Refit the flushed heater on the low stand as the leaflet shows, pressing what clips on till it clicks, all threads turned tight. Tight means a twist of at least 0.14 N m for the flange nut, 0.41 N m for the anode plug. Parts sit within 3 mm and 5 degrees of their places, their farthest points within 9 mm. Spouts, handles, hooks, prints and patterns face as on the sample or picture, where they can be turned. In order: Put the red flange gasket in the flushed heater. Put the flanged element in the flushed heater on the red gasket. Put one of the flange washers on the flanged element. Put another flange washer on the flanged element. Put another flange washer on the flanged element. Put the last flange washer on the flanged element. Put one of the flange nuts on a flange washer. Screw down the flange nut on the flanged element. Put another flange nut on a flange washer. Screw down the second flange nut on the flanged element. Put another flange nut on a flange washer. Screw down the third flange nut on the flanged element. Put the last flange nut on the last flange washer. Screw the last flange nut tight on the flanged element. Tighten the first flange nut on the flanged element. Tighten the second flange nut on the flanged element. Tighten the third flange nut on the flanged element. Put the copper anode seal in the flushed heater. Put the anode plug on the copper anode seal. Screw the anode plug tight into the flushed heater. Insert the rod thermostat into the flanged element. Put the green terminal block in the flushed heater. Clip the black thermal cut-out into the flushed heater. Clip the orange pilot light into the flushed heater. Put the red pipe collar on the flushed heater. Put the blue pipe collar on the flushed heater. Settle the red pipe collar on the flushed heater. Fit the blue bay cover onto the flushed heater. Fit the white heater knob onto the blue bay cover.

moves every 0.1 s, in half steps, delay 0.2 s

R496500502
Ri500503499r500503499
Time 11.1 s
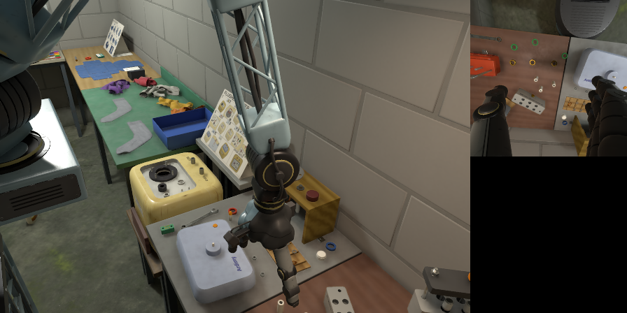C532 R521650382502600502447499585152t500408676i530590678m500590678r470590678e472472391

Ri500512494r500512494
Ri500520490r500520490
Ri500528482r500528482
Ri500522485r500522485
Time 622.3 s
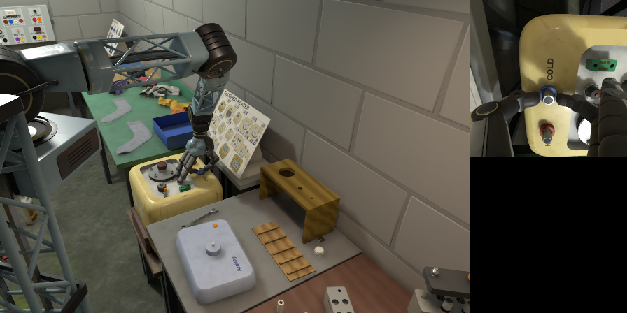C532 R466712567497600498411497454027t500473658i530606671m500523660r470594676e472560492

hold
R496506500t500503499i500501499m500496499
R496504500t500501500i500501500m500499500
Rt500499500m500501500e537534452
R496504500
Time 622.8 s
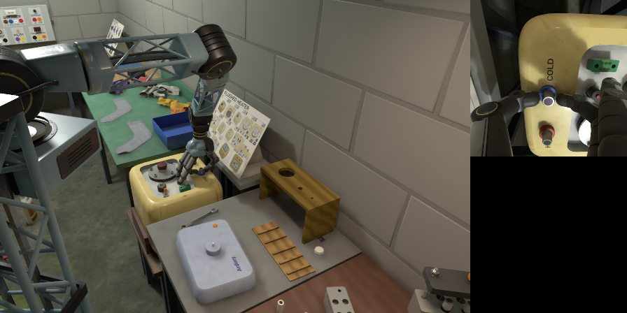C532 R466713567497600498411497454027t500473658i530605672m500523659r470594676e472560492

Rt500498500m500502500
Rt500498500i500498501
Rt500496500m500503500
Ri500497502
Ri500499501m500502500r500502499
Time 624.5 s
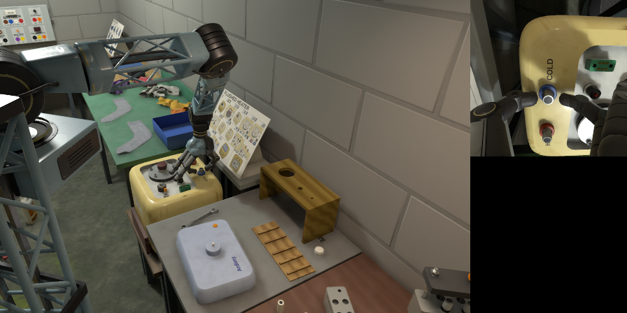C532 R466711567497600498411496455036t500469658i530623659m500528660r470624658e472559491

R475462541499564498500t500499500m500499500r500501499
R468480554499574498500t500501499i500499500m500496498r500499501
R463494561501574497500t500501500i500502498m500499500r500501498
R463506561500574496500t500500499i500502498m500499500e496532509
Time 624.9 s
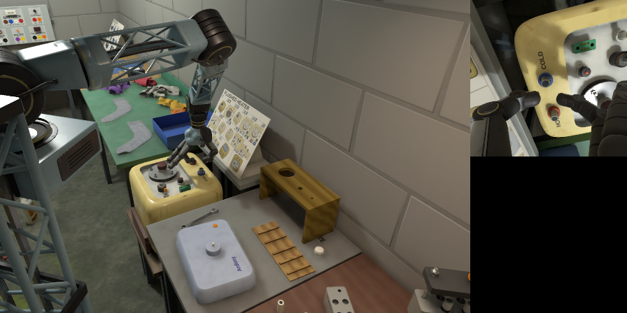C532 R464701571498600499401497484027t500474658i530623659m500524660r470623658e470551493

R466512558498570496500t500502499i500502498m500497499r500500499e500542504
R473522547499560498500t500500501i500504496m500500501r500504497
R480528534499548498500t500502500i500503497m500498500r500504496
R486524519501534497500t500501501i500503497m500502501
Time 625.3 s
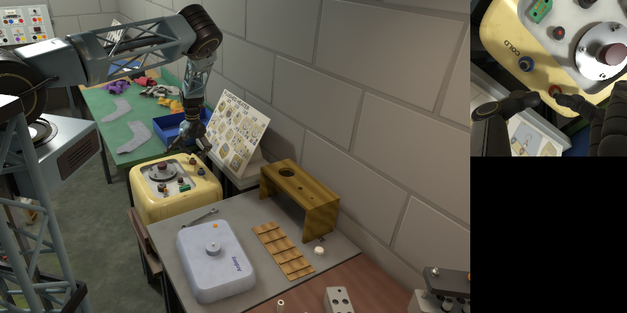C532 R457700583499600500407499537025t500474657i530621660m500522659r470620661e460551504

R490520508501520497500r500505496
R495514503500508500500r500503497
Ri500503497r500503497
Ri500506494r500505496
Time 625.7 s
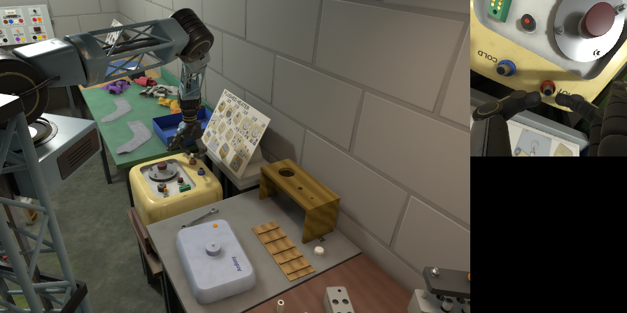C532 R455704588500600500420500560023t500475658i530619662m500522660r470619662e454554509

Rr500505496
R496504500r500508493
R497510499r500504496
R497518499
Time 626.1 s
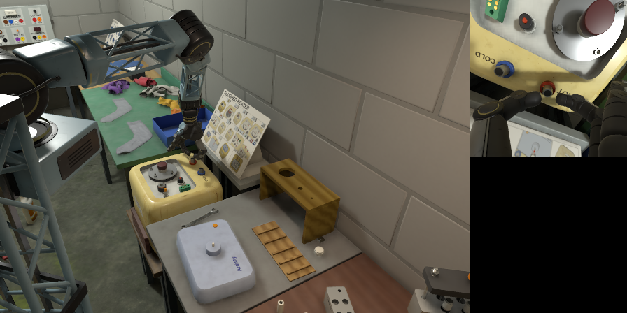C532 R455705588499600500421500561024t500475658i530618663m500522660r470621660e455555509

R497524499501500497500
R496524502
R496522502
R496518502
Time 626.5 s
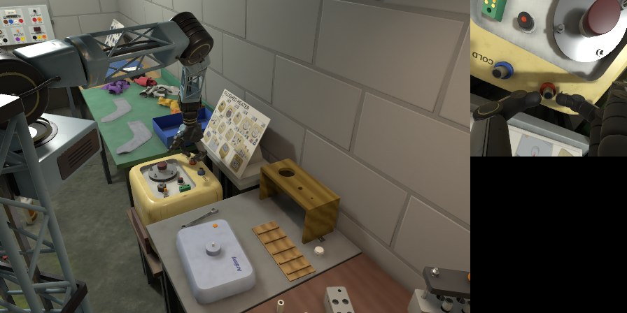C532 R455707588500600500421500561024t500475658i530619662m500522660r470625657e454557509

R496518500
R496518500
R496518500
R496516500
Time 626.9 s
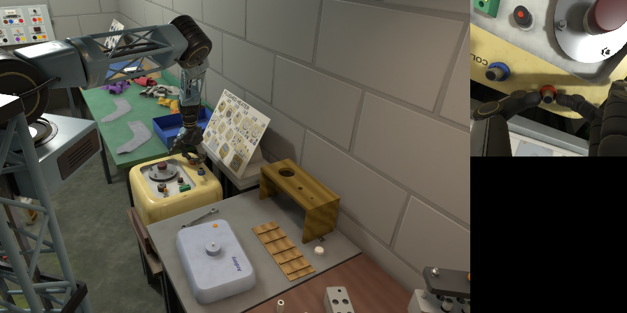C532 R455711588500600500421500561024t500475658i530619662m500522660r470625657e453559510

R496516500
Rt500498502
Rt500500501i500504496m500496498r500497503
Rt500501501i500501499m500494498r500493506
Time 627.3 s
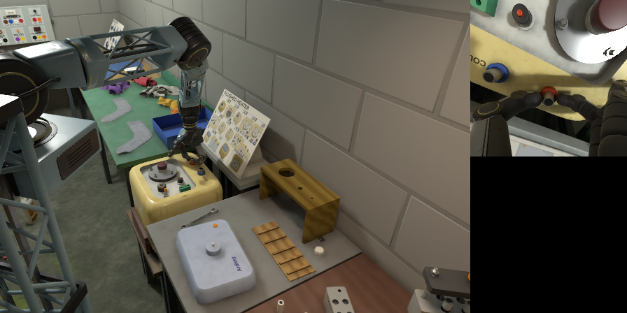C532 R455712588501600500421500561024t500476656i530619662m500524660r470625657e453560510

Ri500499501r500493506
R496502500i500498501r500492506
R496490500i500501500m500495498r500494505
R496478502t500498502i500503498m500499499r500498501e562506450
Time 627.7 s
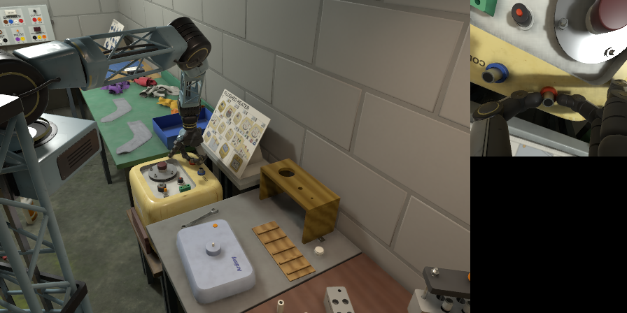C532 R455712588501600500421500561023t500477655i530617664m500523660r470620661e453560510

R496466502t500494501i500505496m500504500r500505496
R496468500t500491501i500508493m500510502r500509492
R496476502498500501500i500507494m500509501r500509493
R496490502
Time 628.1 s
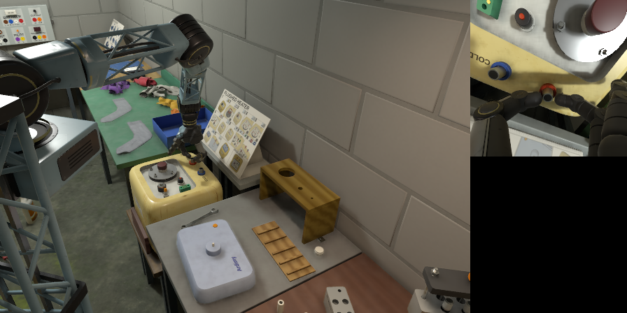C532 R455708588501600501421500561023t500476657i530618663m500522659r470616664e454557509

Rt500497500
hold
hold
hold
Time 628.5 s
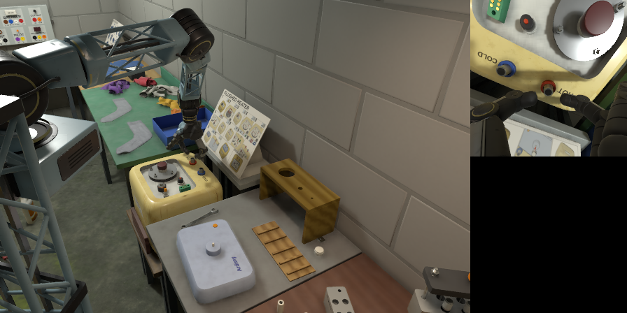C532 R455704588500600500421500561039t500468658i530625657m500530660r470625657e455554508

hold
R498492492500506500500t500497500m500503500
R500480479500512500500t500494503m500506503
R507472450500524500500t500493505m500507506
R515476419498536501500
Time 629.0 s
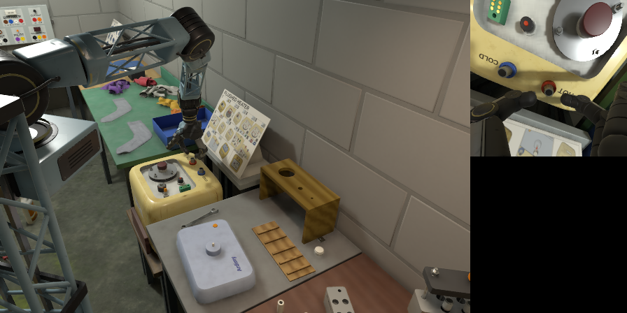C532 R455703587500600500423500563042t500466658i530625657m500532660r470625657e455553508

R522480394498546501500
R523484380498550501500e582444405
R524490373498552501500e579450404
R523494371497554499500e577458403
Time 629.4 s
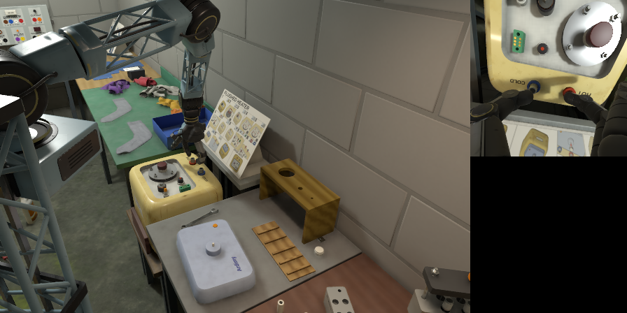C532 R459697569499600501443499582054t500460663i530625657m500538666r470625657e459538502

R523496371497554499500t500499500
R521496372497552499500
R520500370497552499500
R515504370496554500500
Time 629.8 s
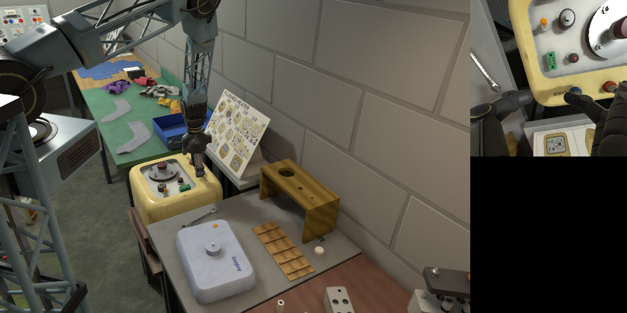C532 R466694542499600502478498597055t500460663i530625657m500538666r470625657e461522495

R501504381496550500500
R489504389496546500500
R485504394497544499500
R479504400497542499500
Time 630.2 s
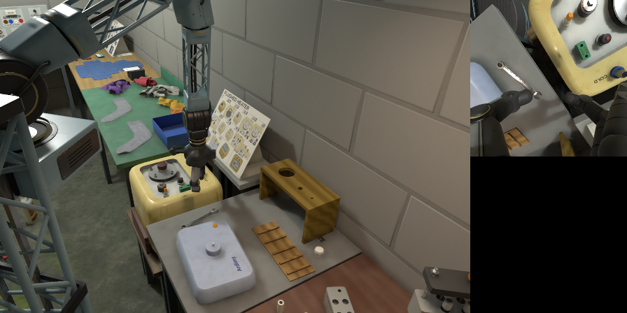C532 R471693515499600502516498599056t500459663i530625657m500538666r470625657e454510495

R475506404496540500500
R474506407496540502500
R480504406496540502500
R485504406498542501500
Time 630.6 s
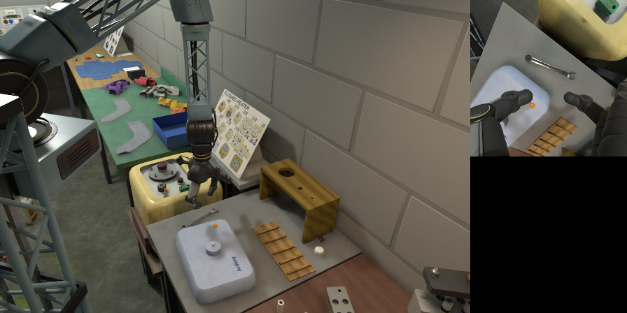C532 R478691488500600503553498585056t500459663i530625657m500538666r470625657e451505495

R487508407499542503500
R491514409499542503500
R496520422499536503500
R490528444499528503500
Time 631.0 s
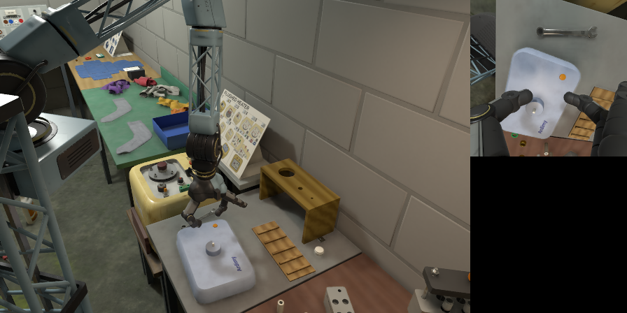C532 R483690461502600503581497559056t500459663i530625657m500538666r470625657e462505484

R486534471499518503500
R481536494499510503500e583542386
R482528510
hold
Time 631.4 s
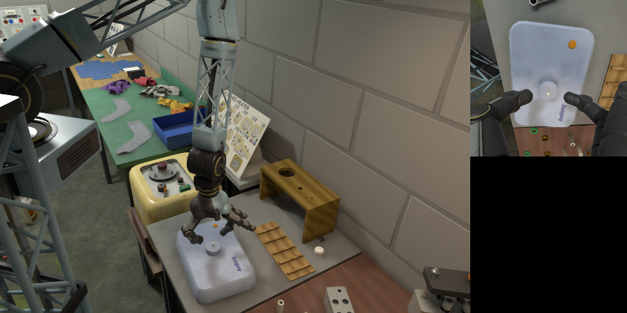C532 R486694447502600503591497540056t500459663i530625657m500538666r470625657e472508473

hold
R474510519499496503500
R473512522
R473520522499496503500
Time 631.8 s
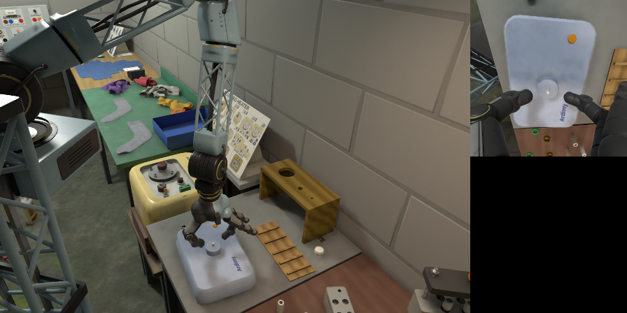C532 R487695445503600502592497538056t500459663i530625657m500538666r470625657e473511474

R477528517499498503500
R478538514
R480542513499500503500
R477540513
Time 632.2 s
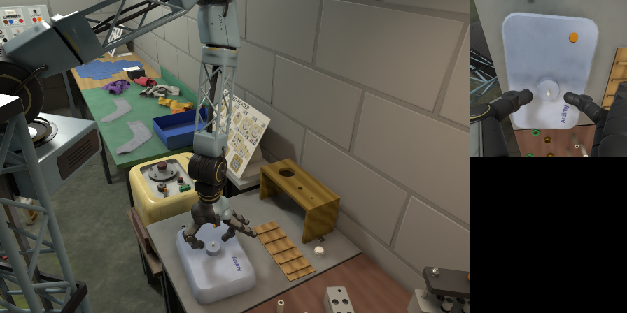C532 R487697445503600501593497538056t500459663i530625657m500538666r470625657e473513475

R477534513
R478528510
R481524511501500502500t500502497m500499497
R482520510t500505495m500495494
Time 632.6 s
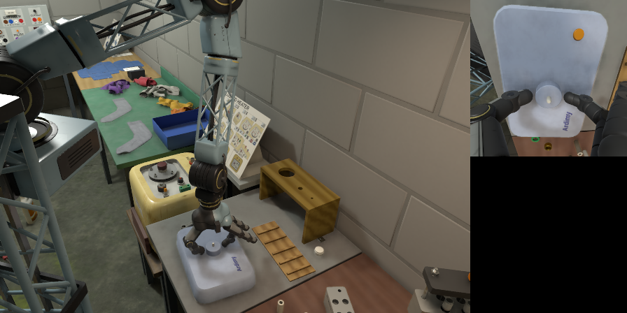C532 R487703445503600501593497537055t500459663i530625657m500538666r470625657e474519477

R484520509
Rm500496497
Rm500501501
Rt500500502m500499500
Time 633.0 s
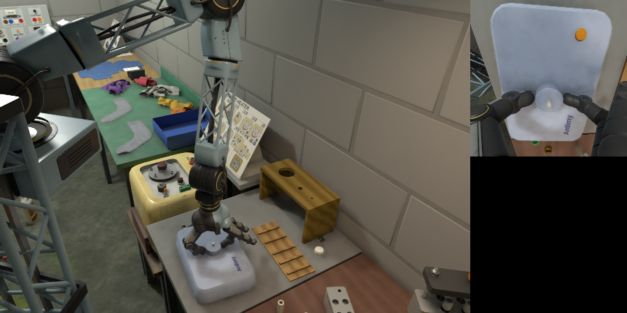C532 R487705445502600501593497537048t500463658i530625657m500534661r470625657e475522478

Rt500502504i500498501m500491497r500498502
Rt500508501i500495504m500483492r500495505
Rt500512499i500492506m500478490r500491508
R480510509t500512497i500492506r500491507
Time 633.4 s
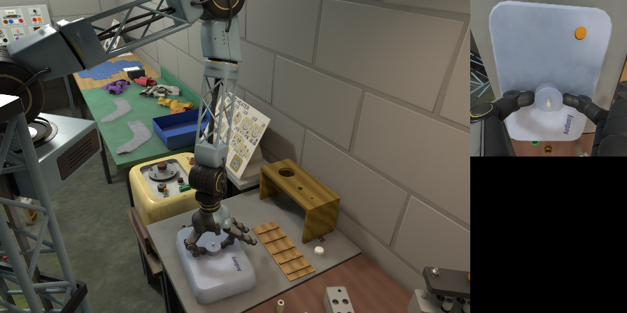C532 R487705445503600501593497537045t500464659i530623659m500533661r470624658e475522478

R480498509t500514493i500492506m500476490r500492506
R479482512501496502500i500492505r500492506
R476466522501486502500i500492505r500492505
R467456539501474502500t500511494i500492505m500480492r500492505
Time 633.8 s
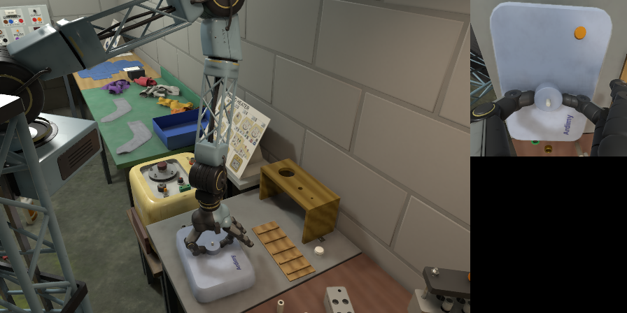C532 R487703446502600501593497537042t500466659i530614665m500531660r470614666e475521477

R451462564499458503500t500512494i500492505m500479492r500494504
R440476586499444503500i500492505m500480492r500493504
R430490598500438504500i500492504
R427496600500436504500t500512495i500492504m500481493r500497501e519496472
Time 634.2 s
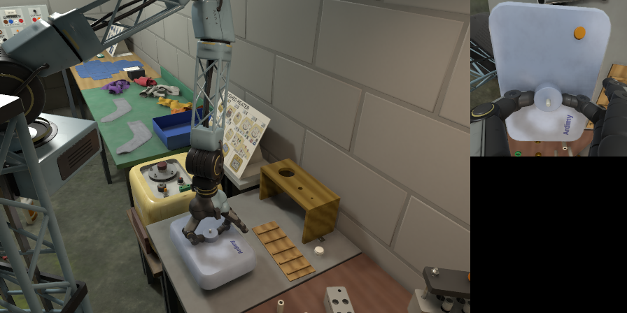C532 R485694451503600502584497555042t500465659i530605671m500530660r470606671e469511480

R426498598500436504500t500511495i500493503r500498501e519498476
R422500602499436503500i500496502r500497501e520498475
R423502600499438503500e528498468
R422502598499440503500t500511495m500483493r500497501
